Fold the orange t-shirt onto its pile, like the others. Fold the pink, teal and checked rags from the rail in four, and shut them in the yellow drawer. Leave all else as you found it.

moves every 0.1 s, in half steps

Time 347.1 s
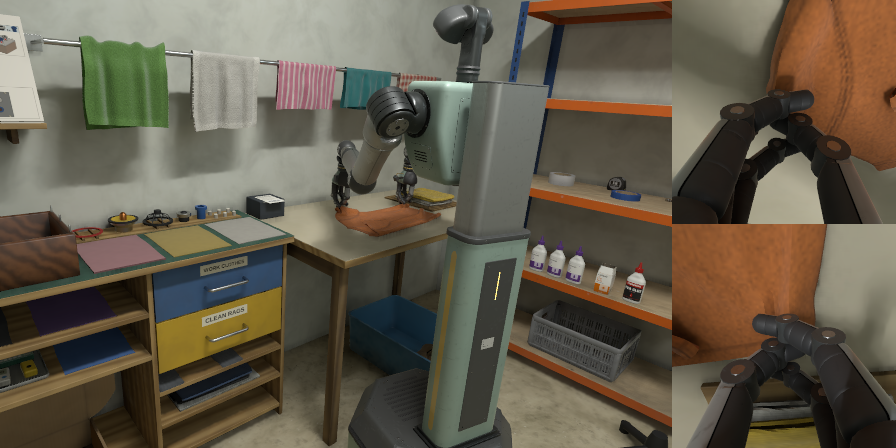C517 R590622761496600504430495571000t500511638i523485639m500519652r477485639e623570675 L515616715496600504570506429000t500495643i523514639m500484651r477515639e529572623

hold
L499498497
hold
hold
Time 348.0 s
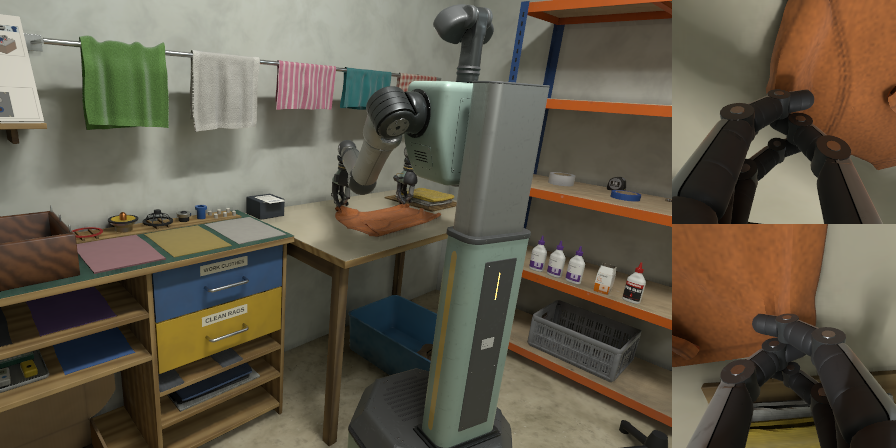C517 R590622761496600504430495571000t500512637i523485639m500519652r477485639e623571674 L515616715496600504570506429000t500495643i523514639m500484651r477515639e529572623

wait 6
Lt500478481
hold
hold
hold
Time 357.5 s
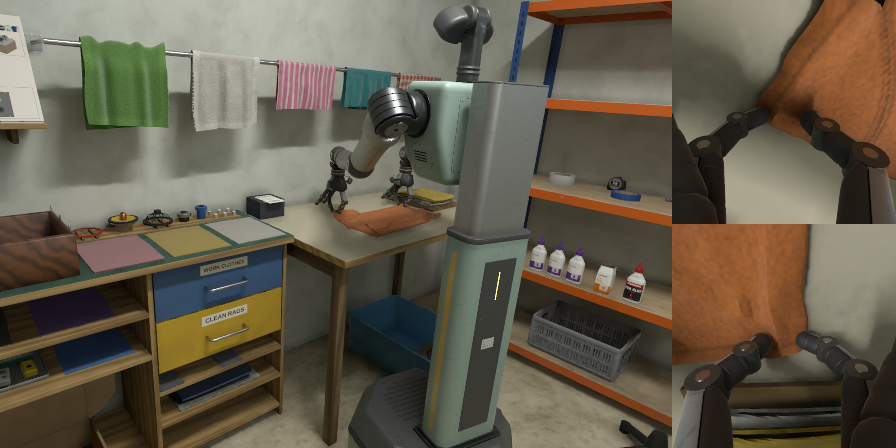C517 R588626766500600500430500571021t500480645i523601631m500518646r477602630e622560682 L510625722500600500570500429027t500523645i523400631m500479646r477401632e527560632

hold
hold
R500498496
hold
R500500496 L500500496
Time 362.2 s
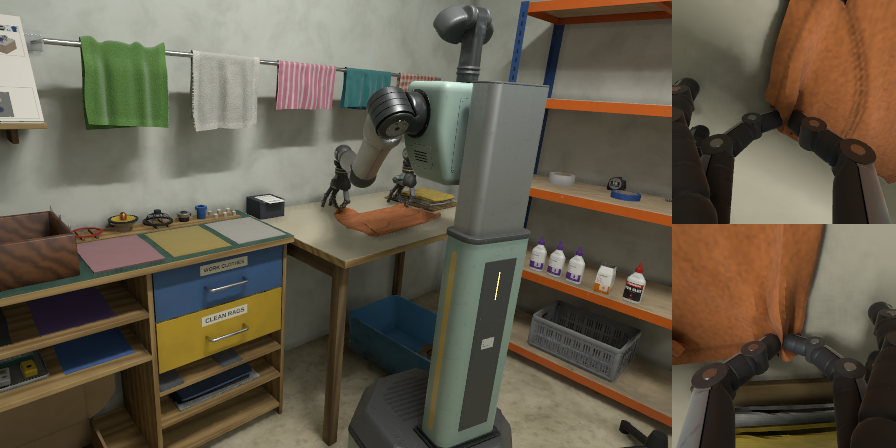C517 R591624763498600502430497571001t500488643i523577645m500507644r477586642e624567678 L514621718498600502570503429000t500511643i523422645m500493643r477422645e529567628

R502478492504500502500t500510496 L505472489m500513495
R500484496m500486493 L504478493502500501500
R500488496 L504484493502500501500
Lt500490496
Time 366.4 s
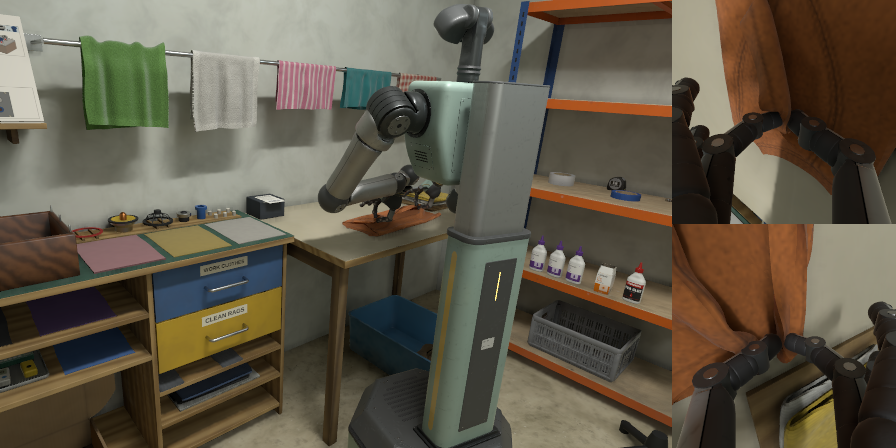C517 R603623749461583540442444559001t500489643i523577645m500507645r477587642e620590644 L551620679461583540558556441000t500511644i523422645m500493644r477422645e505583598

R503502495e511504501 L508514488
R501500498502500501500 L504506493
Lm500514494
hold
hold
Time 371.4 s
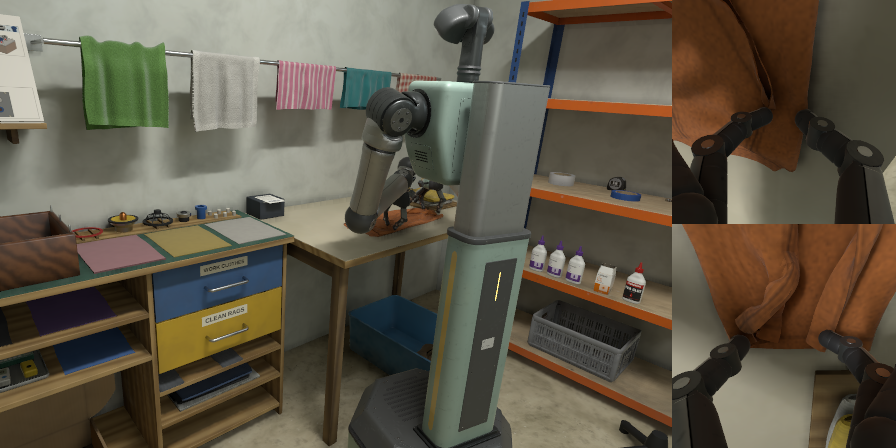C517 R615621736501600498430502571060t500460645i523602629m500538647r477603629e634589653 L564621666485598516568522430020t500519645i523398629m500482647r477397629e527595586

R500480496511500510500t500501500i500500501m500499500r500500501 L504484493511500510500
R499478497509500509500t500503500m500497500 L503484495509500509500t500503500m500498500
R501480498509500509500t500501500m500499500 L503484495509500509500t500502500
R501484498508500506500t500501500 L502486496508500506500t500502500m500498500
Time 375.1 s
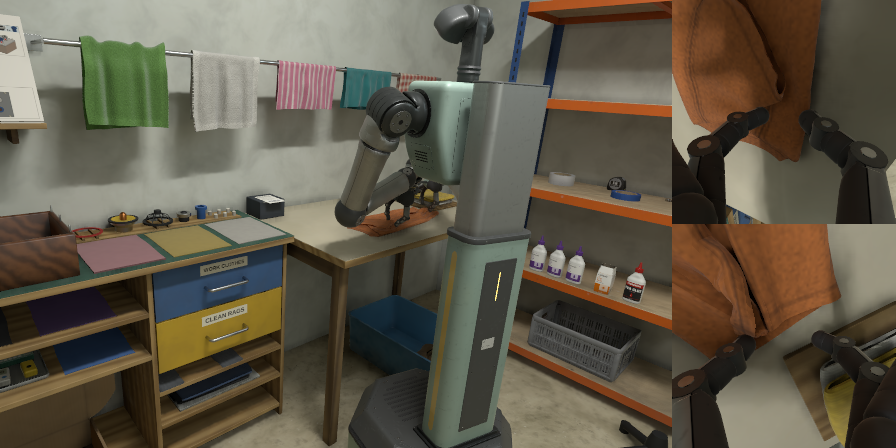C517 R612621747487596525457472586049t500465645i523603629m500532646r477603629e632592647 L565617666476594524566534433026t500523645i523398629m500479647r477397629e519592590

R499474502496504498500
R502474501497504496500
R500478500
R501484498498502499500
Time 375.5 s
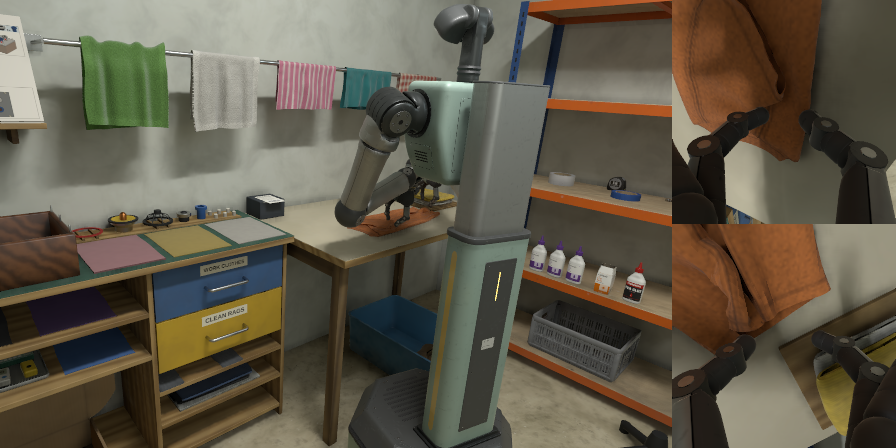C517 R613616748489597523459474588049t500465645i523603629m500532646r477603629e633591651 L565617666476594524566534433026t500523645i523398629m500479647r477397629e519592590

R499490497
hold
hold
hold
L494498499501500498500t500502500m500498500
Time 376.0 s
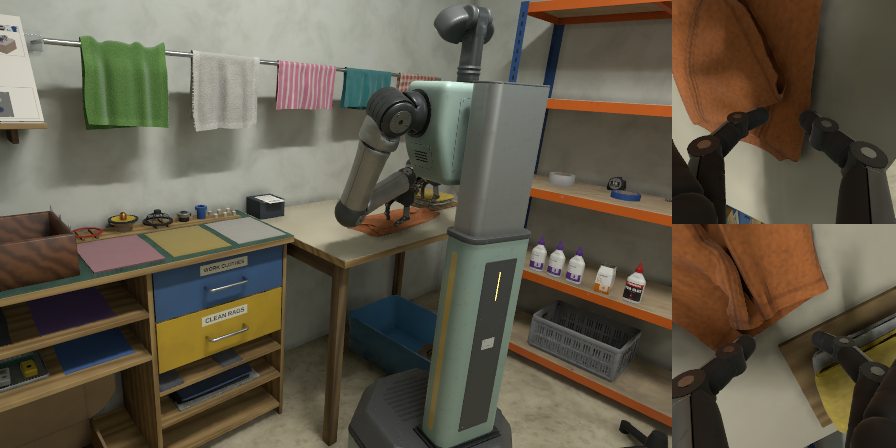C517 R612615748489597523460475588049t500465645i523603629m500532646r477603629e633590651 L565617666476594524566534433026t500523645i523398629m500479647r477397629e519592590

L487498500500500496500m500499500
L481498502499500493500t500505500m500496500
L479498501499500493500t500501500m500499500
L479498503499500493500t500504500m500496500
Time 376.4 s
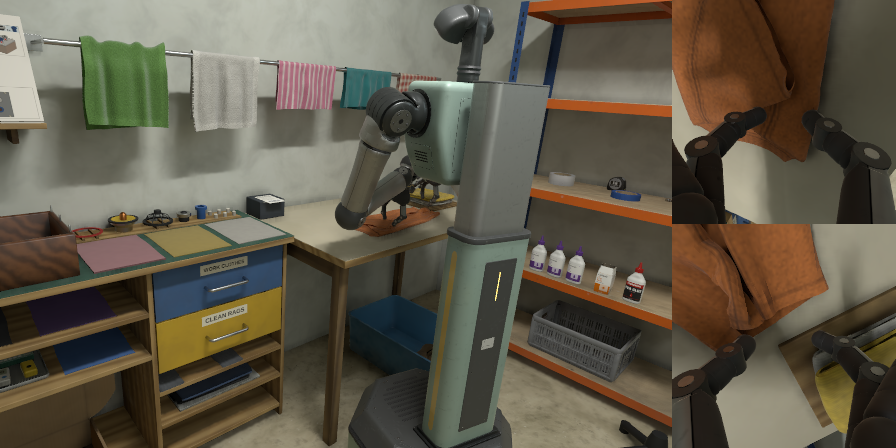C517 R612615748489597523460475588049t500465645i523603629m500532646r477603629e633590652 L562616666480595524567531433031t500525645i523398629m500477647r477397629e519593587

L479498503499502493500t500501500m500499500
L480498504499502493500t500504500m500496500
L479500501499500493500t500501500m500499500
L479498501501500494500t500504500m500496500
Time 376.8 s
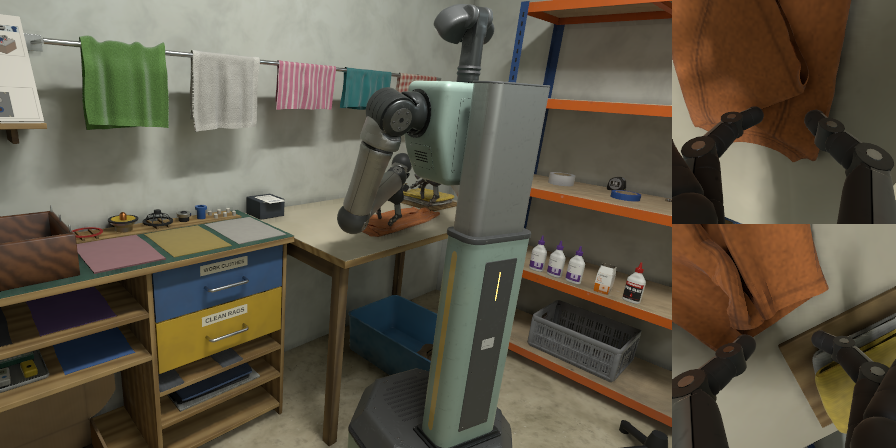C517 R612615748489597523460475588049t500465645i523603629m500532646r477603629e633590651 L557616667486596523568526432037t500528645i523398629m500474647r477397629e521595583

L481498502501500494500t500501500m500499500
L481498502499500493500t500504500m500496500
L482498500499500493500t500501500m500499500
L481498502499500493500t500504500m500496500
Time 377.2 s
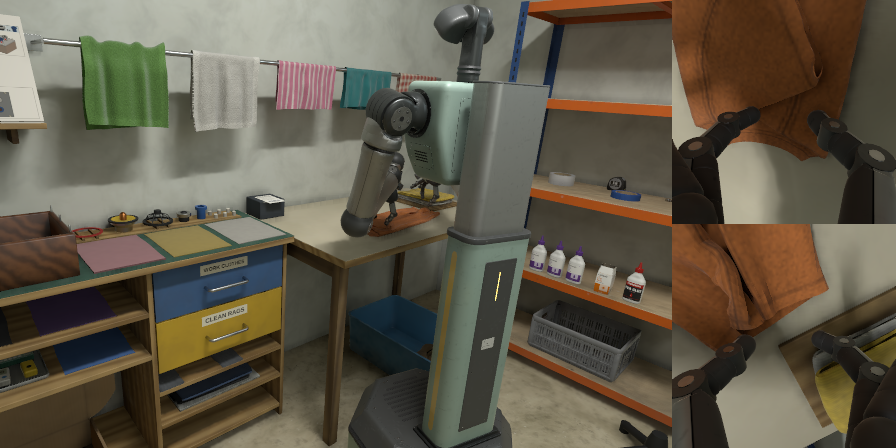C517 R612615748489597523460475588049t500465645i523603629m500532646r477603629e633590651 L553616668491597523569522432043t500531645i523398629m500471647r477397629e524597579

L484500501499500493500t500501500m500499500
L484498501499500493500t500504500m500496500
L485498499498500495500t500501500m500499500
L485498499498500495500t500504500m500496500
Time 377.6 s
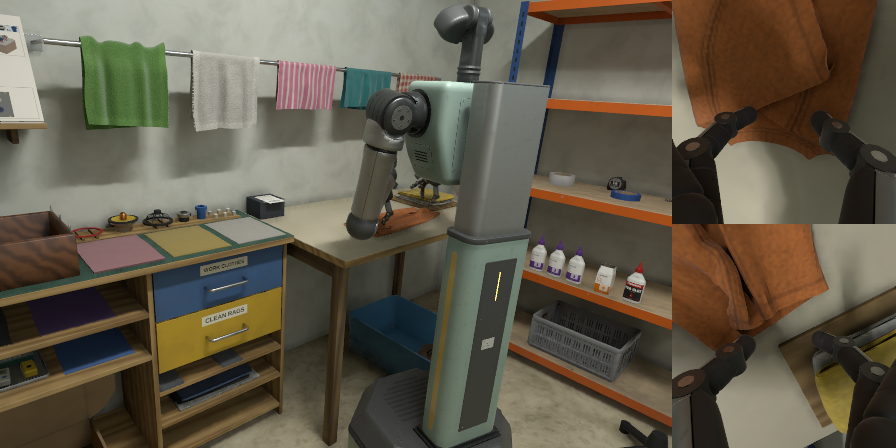C517 R612615748489597523460475588049t500465645i523603629m500532646r477603629e633590651 L549616669496598521570518431048t500533645i523398629m500468647r477397629e528598577

L485500499499502493500t500501500m500499500
L485500499499502493500t500504500m500496500
L485498499499500493500t500501500m500499500
L485500499499500493500t500505500m500496500
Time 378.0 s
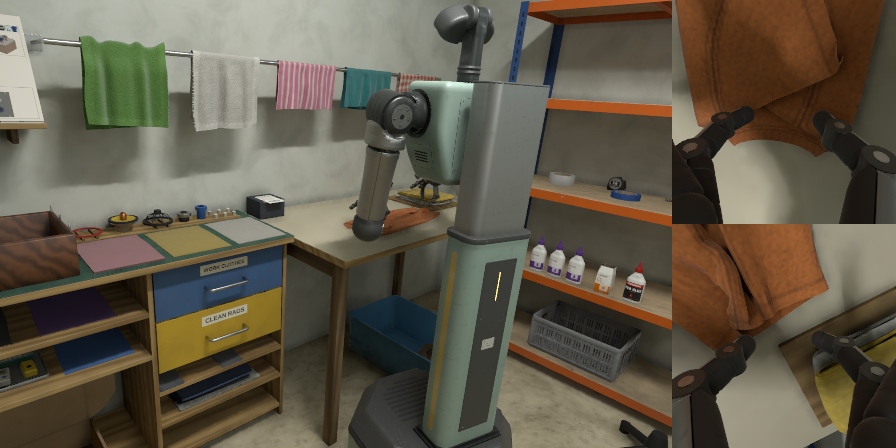C517 R612615748489597523460475588049t500465645i523603629m500532646r477603629e633590652 L546616669501598521570514430052t500535645i523398629m500466647r477397629e533598576

L486502497498502495500t500502500m500499500
L487504498498502495500t500505500m500496500
L487504500498500495500t500501500m500499500
L486506497496500494500t500504500m500496500
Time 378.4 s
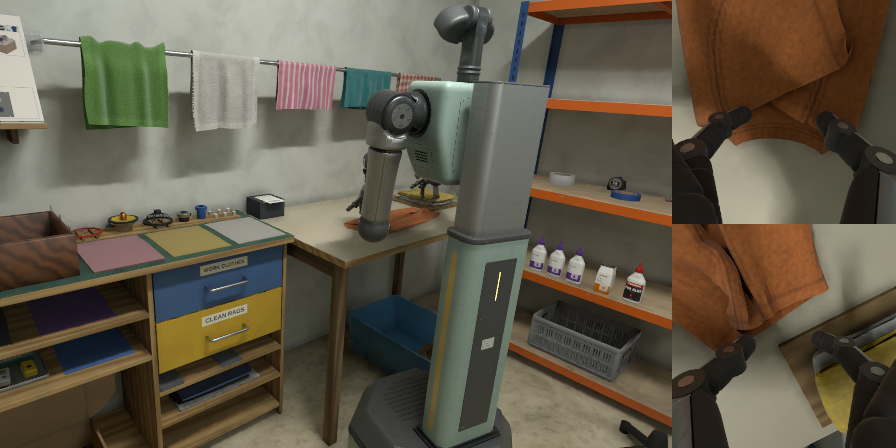C517 R612615748489597523460475588049t500465645i523603629m500532646r477603629e633590652 L543617669507598519571509430058t500539645i523398629m500463647r477397629e537599576

L486508497496502494500t500501500m500499500
L489510499499502493500t500505500m500496500
L492508498499500493500t500502500m500499500
L493510496498500495500t500505500m500496500
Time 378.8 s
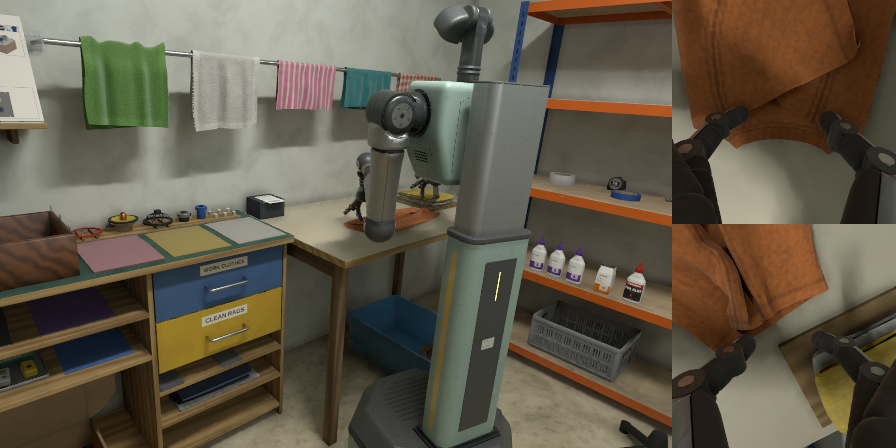C517 R612615748489597523460475588049t500465645i523603629m500532646r477603629e633590652 L541620669513598517570503429064t500542645i523398629m500460647r477397629e542599577

L495512497498502495500t500501500m500498500
L496512498498502495500t500504500m500495500
L498512499t500507500m500493500
L501510498t500510500m500490500
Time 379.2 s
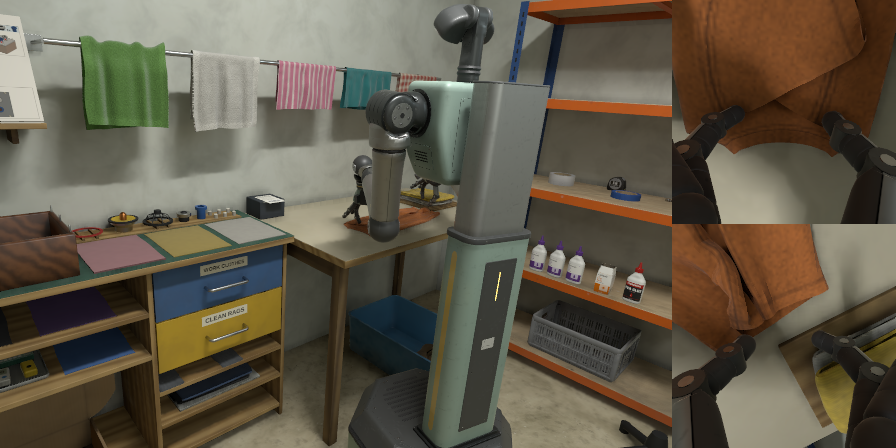C517 R612615748489597523460475588049t500465645i523603629m500532646r477603629e633590652 L540622669516597515569500428072t500545645i523398629m500456647r477397629e545598577

L499510497t500512500m500489500
Lt500512500m500489500
Lt500510500m500491500
L501498498m500494499
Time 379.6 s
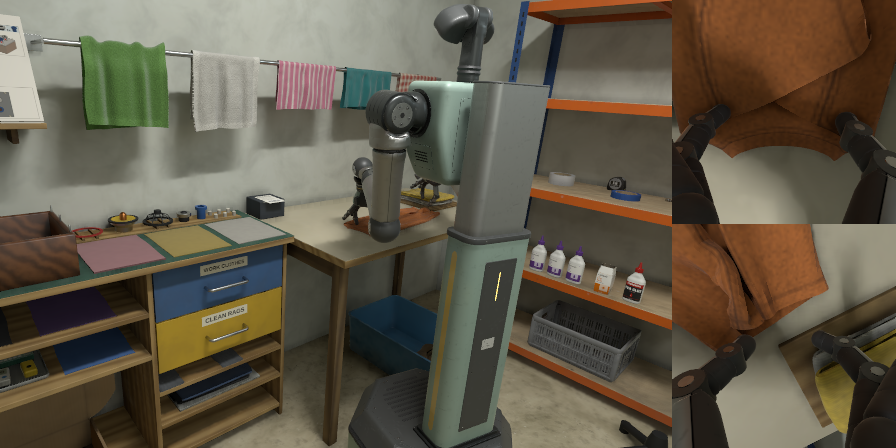C517 R612615748489597523460475588049t500465645i523603629m500532646r477603629e633590652 L540624669516598515570500428095t500557645i523398629m500444647r477397629e545599576

hold
hold
hold
L501502498
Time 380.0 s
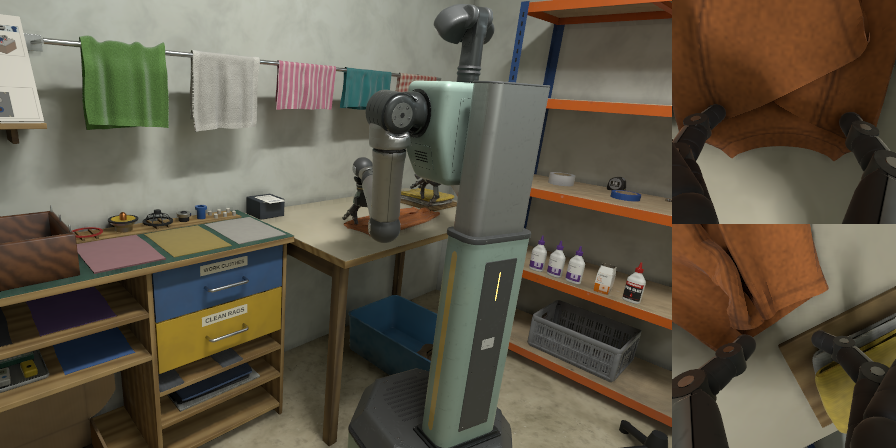C517 R612615748489597523460475588049t500465645i523603629m500532646r477603629e633590652 L540624669516598515570500428103t500561645i523398629m500440646r477397629e545599576

hold
L500502500
L500502500
L501504498
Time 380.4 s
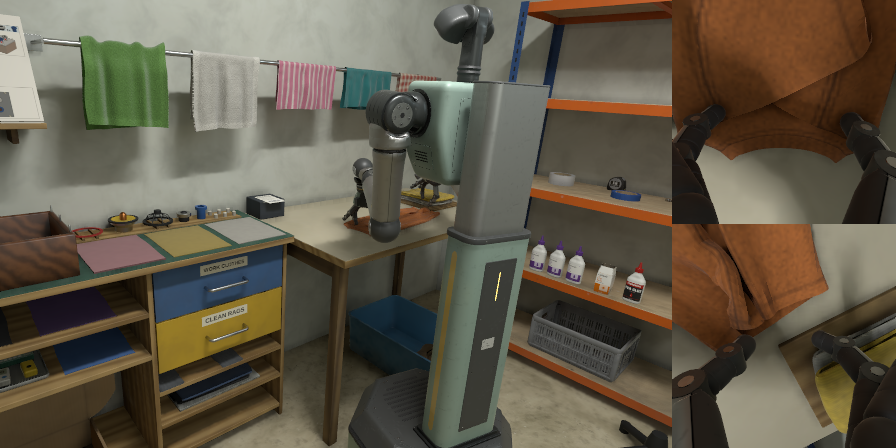C517 R612615748489597523460475588049t500465645i523603629m500532646r477603629e633590652 L540625669516598515570500428104t500561645i523398629m500440646r477397629e545599576

hold
L501502498t500501499
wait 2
L499502497m500501501
L497502496
L496502494
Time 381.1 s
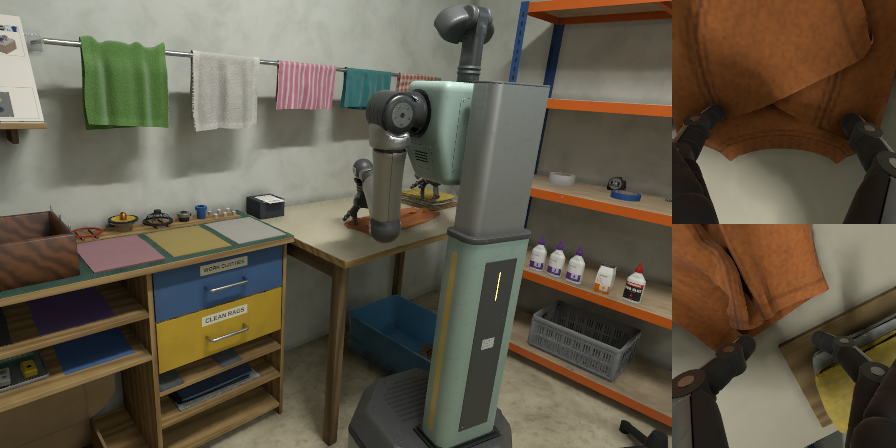C517 R612615748489597523460475588049t500465645i523603629m500532646r477603629e633590652 L540625669516597516570500428105t500562644i523398629m500440646r477397629e545599576

L492502489
L488504487
L486504484
L485504481
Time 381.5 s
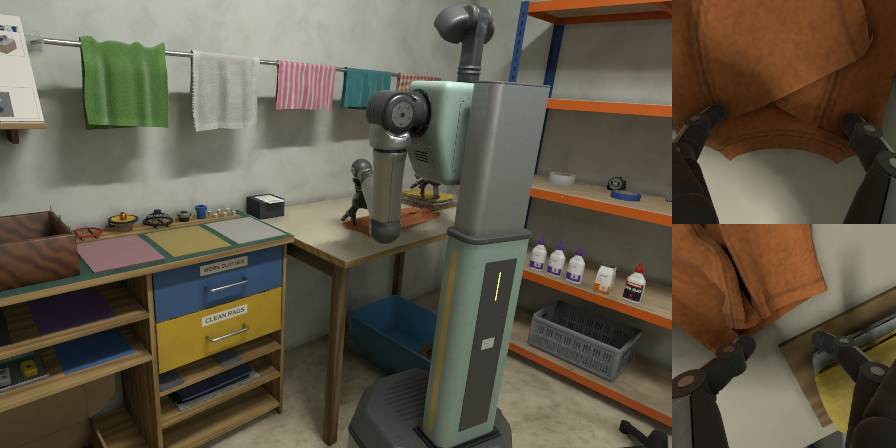C517 R613615748489597523460475588049t500465645i523603629m500532646r477603629e633590652 L539625668516597516570501428105t500562644i523398629m500440647r477397629e545599575

L485506481t500500501
L483506480
L481506479
L481508479m500502500
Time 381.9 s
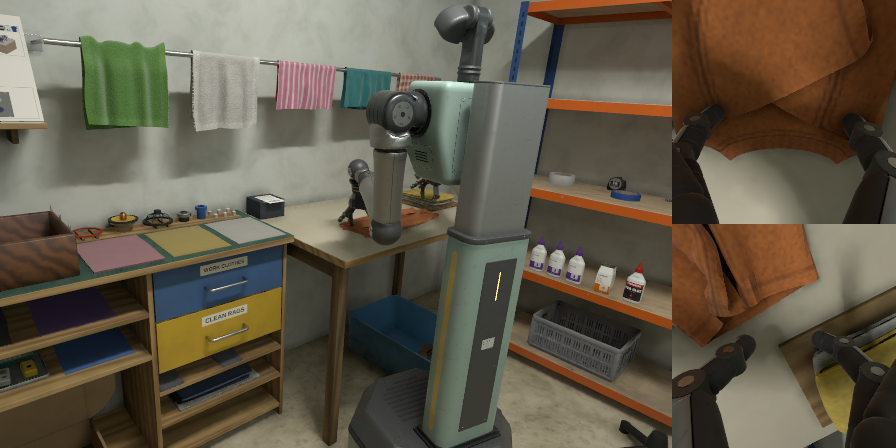C517 R613615748489597523460475588049t500465645i523603629m500532646r477603629e633590652 L535625664516597516570501428106t500562645i523398629m500439647r477397629e546599572

L479508478
L480508477
L482508478t500499500
L483508480
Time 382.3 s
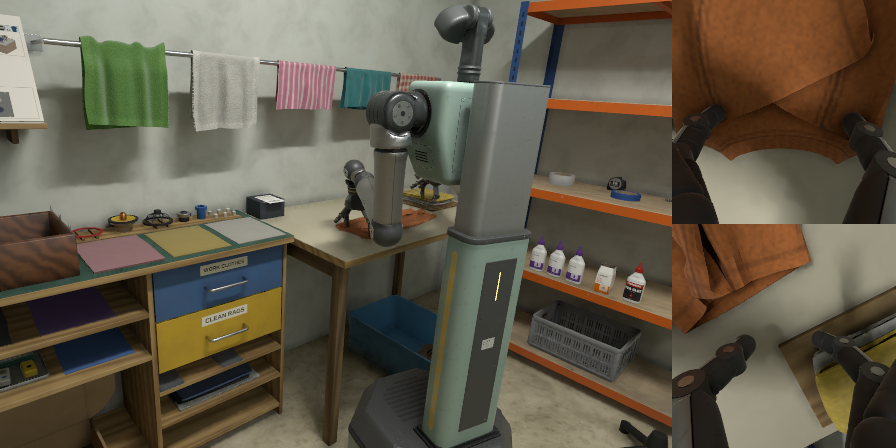C517 R613615748489597523460475588049t500465645i523603629m500532646r477603629e633590652 L532625661516597516570501428105t500563645i523398629m500440646r477397629e546599570

L485508481t500498501
L485508481
L488508485
L490508488t500498500m500502501
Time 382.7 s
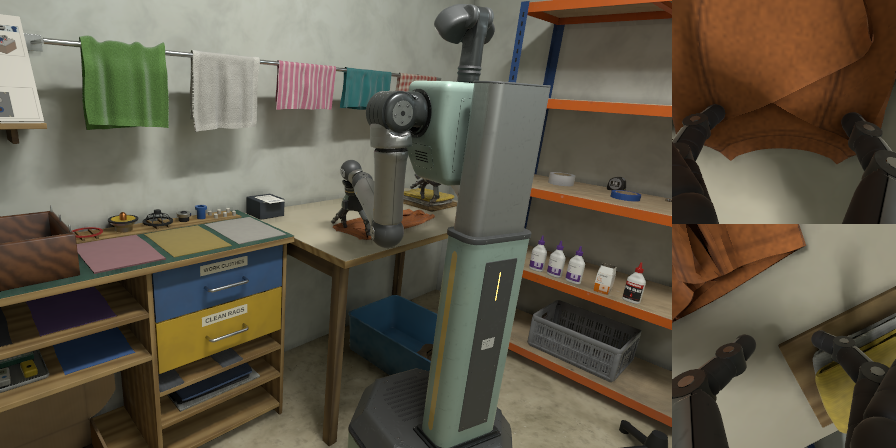C517 R613615748489597523460475588049t500465645i523603629m500532646r477603629e633590652 L529625658516597516570500428105t500562645i523398629m500440646r477397629e546600568

L494508490
Lt500498500
Lt500498500
hold
Lm500503501
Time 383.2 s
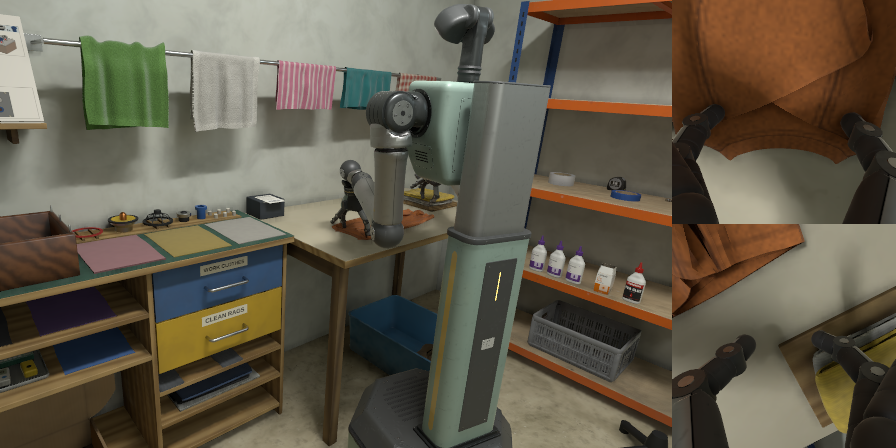C517 R613615748489597523460475588049t500465645i523603629m500532646r477603629e633590652 L528625657516597516570501428105t500562645i523398629m500439646r477397629e546600568

R498496495499504502500 L498502495
R499494488498508504500 L498498495500498500500
R500494482495512506500t500502500m500497500 L499490497503498499500
R500494478494516508500t500500501m500500501 L500482500505500498500m500501500
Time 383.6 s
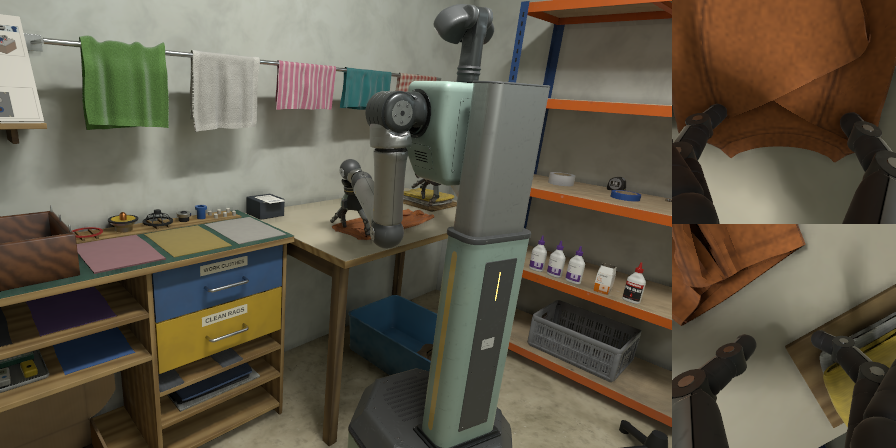C517 R612614746487597521467476591048t500466645i523603629m500531646r477603629e632591651 L528624657516597517570501429102t500561645i523398629m500442647r477397629e546600567

R498492477494518508500t500501500m500499500 L501478503505500498500t500497501i500500501m500504501
R498492477494518508500t500506499i500497502m500492498r500498502 L501478503505498498500t500492501i500503503m500512501r500503502
R500494478494518508500t500502500i500499500m500499500r500499500 L500480504505498498500t500486501i500506505m500520500r500506505
R500496478494518508500t500504499i500499500m500495499r500499501 L500482504505498498500t500502500i500501500m500497499r500503502
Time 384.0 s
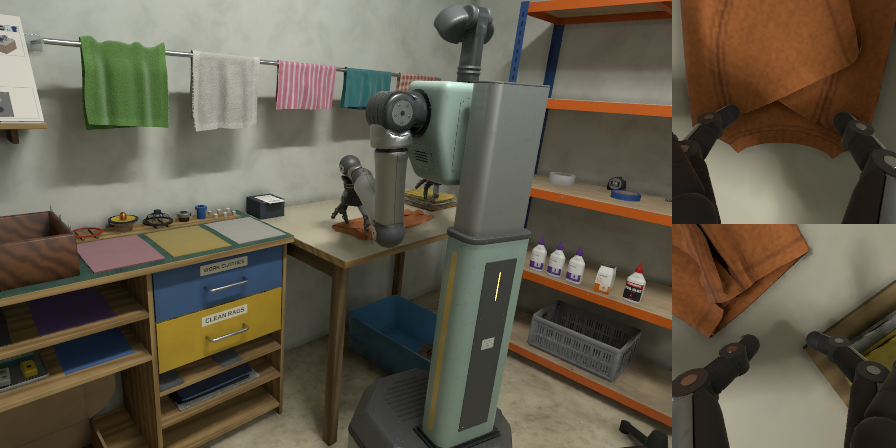C517 R612613741484597518481479596042t500469645i523601630m500528646r477601630e631592648 L528620658517596521571503430080t500552646i523401632m500455648r477401632e548600568

R498496477494518508500t500500501i500502499m500502501r500501499 L502484505504500500500t500502499i500497498m500493499r500497497
R498498477495518506500m500501500 L502486505504502502500t500502499m500493499
R500500478495518506500t500501501m500501501 L501488507503504504500m500499499
R501498480496518507500t500501500 L500488509501504503500m500499499
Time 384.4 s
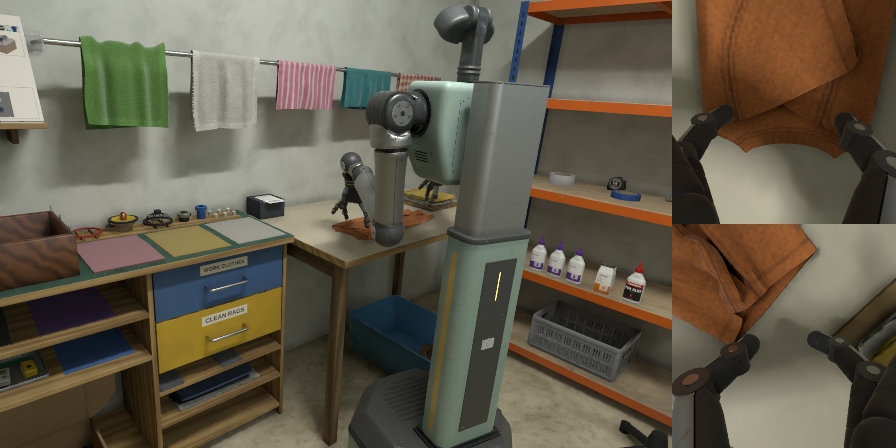C517 R612613737481597517496482598042t500469645i523603629m500529647r477602629e631593645 L529617660516596523570506428090t500555645i523397629m500447647r477398629e547599570

R499498479496520507500t500503499m500497499 L500488513500504504500t500496500m500502500
R499498479495520506500t500502500m500499500 L499490515500504504500i500501501m500504500r500500501
R499498479495518506500t500503499m500497499 L499490515500504504500t500501500m500501500
R499498479496518507500t500501500m500501500 L498490517501504503500t500498500m500503500
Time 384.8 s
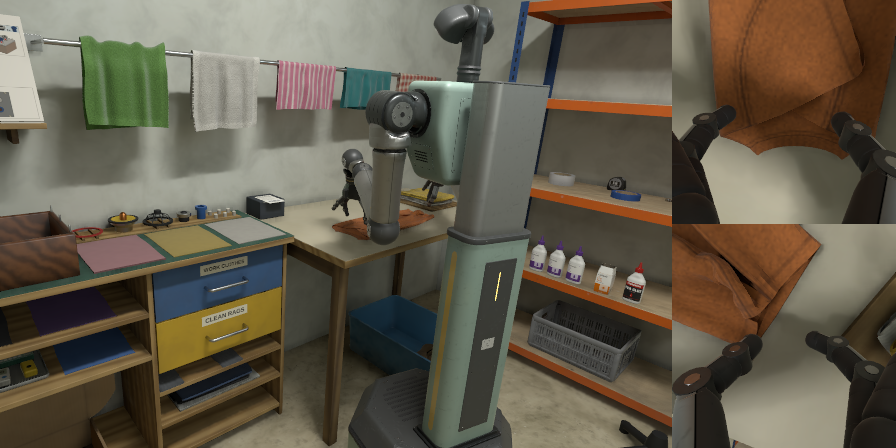C517 R612613733478596517511485598037t500472645i523603629m500527646r477603629e631594642 L529615664514596523567508426086t500553645i523398629m500449647r477397629e544599573

R500500478496520507500t500501500m500499500 L497488519503504504500t500497500m500505500
R500500478494520508500t500505499i500498501m500493499r500497502 L498490521500504504500t500496500
R501498480495518506500t500502500i500500499m500499500r500501500 L497492523500504504500t500493500i500500499m500505500
R500500482496518507500t500502500i500500499m500498500r500501500 L496492525501504503500t500491500m500505500
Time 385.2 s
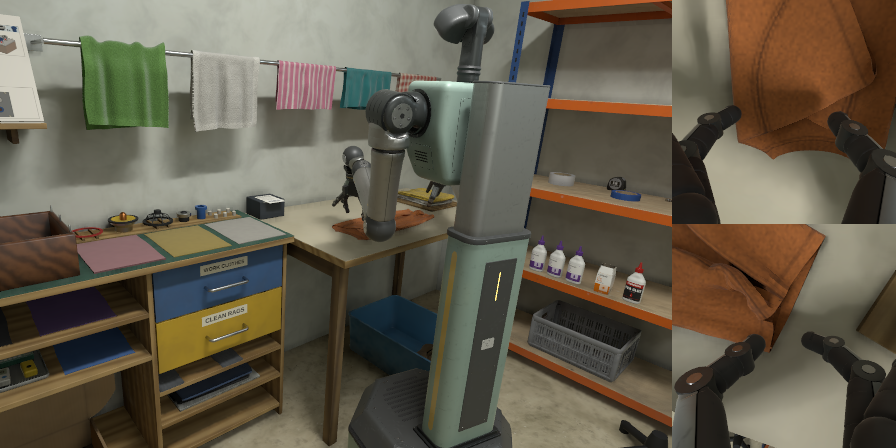C517 R612613729476596516524490596031t500474644i523601630m500523646r477601630e631595638 L528613668512597522565510425078t500549645i523398630m500454647r477398629e542598578

R500500482496518507500t500499501i500502499m500502501 L498492526501504503500t500491500i500499499m500505500
R499498479495520506500t500502500m500497500 L497492528502506505500t500492500m500505500
R499498479495520506500t500500501m500501500 L497494528t500493500m500505500
R500500482496520507500t500502500m500498500 L495494529500504504500t500496500m500505500
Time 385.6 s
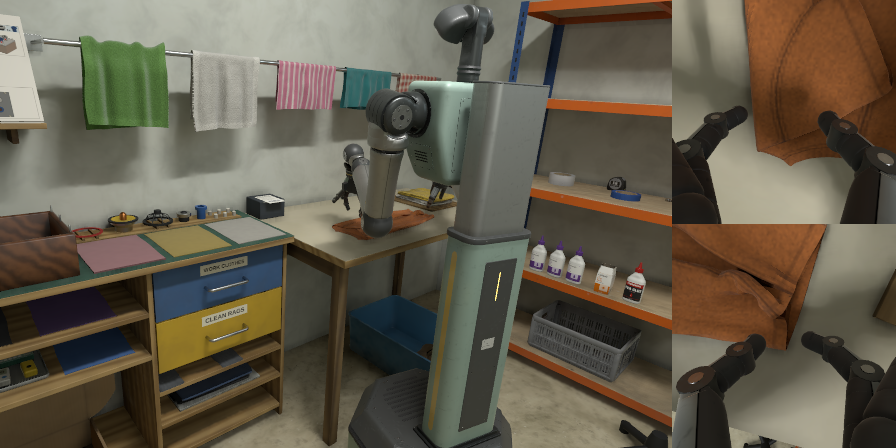C517 R612613725473595517539494592031t500475645i523603629m500523646r477601631e631596634 L527612675510597523562512422063t500540645i523397629m500460647r477398630e540597583

R501502485496518507500t500505498i500498502m500493498r500500499 L495496529500504504500t500496500m500505500
R501500485496516507500t500502500i500499500m500499501r500502498 L495496527501504503500t500495500m500505500
R500500487496512504500t500503500m500498500r500502498 L497498523501504503500t500495500m500505500
R499500488496510503500t500499501i500501499m500502501r500503498 L498498517t500495500m500505500
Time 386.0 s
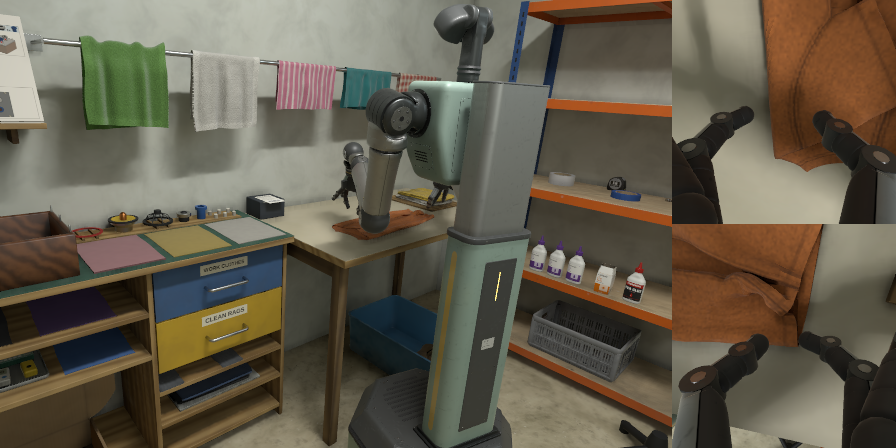C517 R612614722471594517549499587026t500477645i523600632m500521646r477599632e630597631 L526611681508597522559513421053t500535645i523397629m500465647r477398630e538595589

R499498493499506502500i500502498r500504496 L499498511t500498499
R500498496r500503497 L501498503502500501500t500499500m500501500
Ri500504496 Lt500499500m500501500
Ri500503497 Lt500494499i500502502m500509498r500502501
